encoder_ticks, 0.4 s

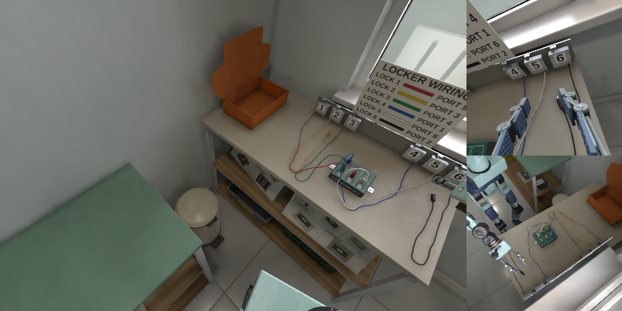R joints 70 70 51 95 -132 9 -97, 664 -299 891, 74 -1 -67, -16 -98 -15, 58. Torso joints 408. Base. Camera -14 171 1538, 55 29 -78, 47 -88 0
2842,2840,2624,3132,547,2155,947,58,408,0,0,2048

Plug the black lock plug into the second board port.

2824,2956,2618,3037,423,2161,875,58,408,0,0,2048
